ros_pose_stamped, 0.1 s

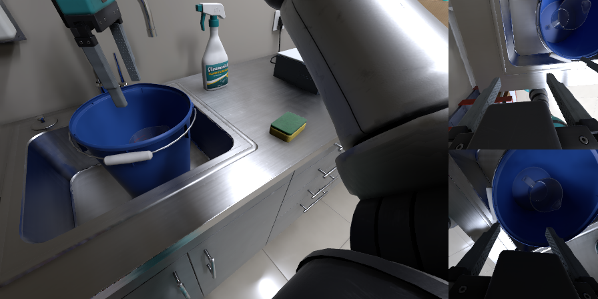R 453 -97 1093, 5 -7 -100, 83 -55 8, 80. L 419 93 1193, 0 0 -100, 0 -100 0, 80. Camera 77 -48 1245, 59 -42 -68, -58 -81 0
right_pose: {position: {x: 0.4532, y: -0.0974, z: 1.0929}, orientation: {x: 0.879, y: 0.475, z: 0.005, w: 0.043}}
right_gripper: {position: 0.0797}
left_pose: {position: {x: 0.4190, y: 0.0925, z: 1.1934}, orientation: {x: 1.000, y: 0.000, z: 0.000, w: 0.000}}
left_gripper: {position: 0.0800}

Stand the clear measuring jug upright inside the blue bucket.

right_pose: {position: {x: 0.4458, y: -0.0993, z: 1.0969}, orientation: {x: 0.879, y: 0.474, z: 0.002, w: 0.042}}
left_pose: {position: {x: 0.4193, y: 0.0926, z: 1.1934}, orientation: {x: 1.000, y: 0.000, z: 0.000, w: 0.000}}
